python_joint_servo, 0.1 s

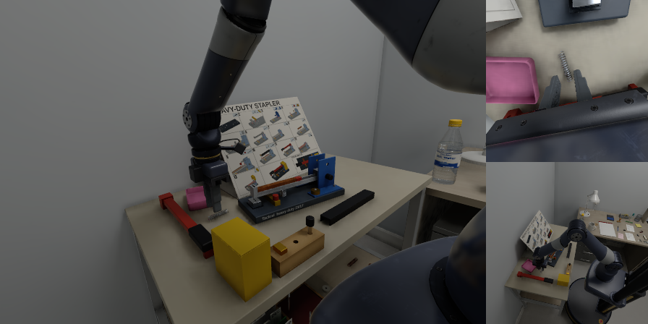R joints -20 57 76 0 47 96, 542 178 40, 0 0 -100, -97 -26 0, 25. Torso joints 537. Camera 24 268 318, 90 -31 -31, -35 -93 -8
arm.servo_j([-0.354, 0.994, 1.332, -0.001, 0.815, 1.667])
arm.gripper.move(0.025)
torso.move(0.537)

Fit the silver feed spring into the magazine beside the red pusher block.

arm.servo_j([-0.355, 1.028, 1.329, -0.001, 0.785, 1.667])
